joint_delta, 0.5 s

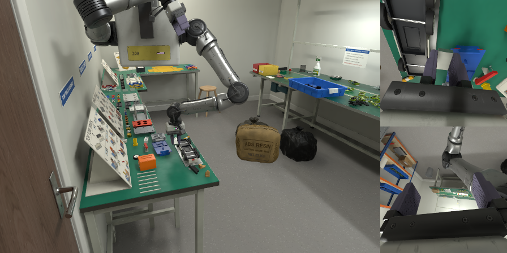R joints 103 -10 -64 122 89 -92 32, 207 166 647, 16 43 -89, -95 -16 -25, 94. L joints 34 36 -107 120 24 -78 -69, 173 117 87, 0 -1 -100, 20 -98 1, 23. Torso joints 566. Base. Camera 1332 155 674, -92 3 -40, 4 100 -1

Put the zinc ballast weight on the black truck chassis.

R500500500499500500500500 L477584488477459589500477 B500500500
